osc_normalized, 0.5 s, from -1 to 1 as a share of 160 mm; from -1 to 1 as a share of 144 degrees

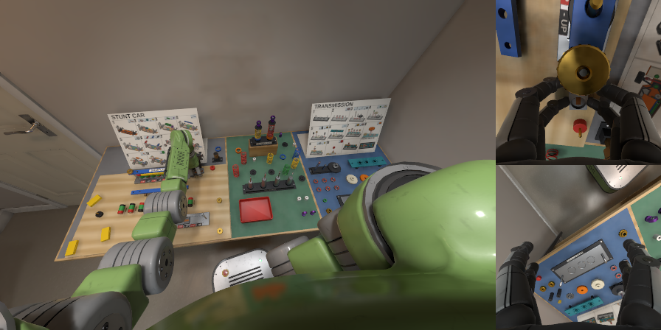R 112 -566 178, 0 0 -100, 68 73 0, 126, tips 18 -74 147, 18 74 147, -18 74 147, -18 -74 147. L 620 107 25, 0 0 -100, 100 -4 0, 24, tips 18 20 146, 18 -20 146, -18 -20 145, -18 21 145. Base. Camera 100 -22 791, 52 -16 -84, -29 -96 0

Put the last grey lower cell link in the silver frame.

[0.002, 0.000, 0.000, 0.000, 0.000, 0.000, -1.00, 0.000, 0.000, 0.000, 0.000, 0.000, 0.000, 0.000, 0.000, 0.000, 0.000, 0.000, 0.000, -0.064, 0.008, 0.075, 0.000, 0.000, -0.002, 0.86, 0.000, 0.000, 0.000, 0.000, 0.000, 0.000, 0.000, 0.000, 0.000, 0.000, 0.000, 0.000, 0.000, 0.000, 0.000]
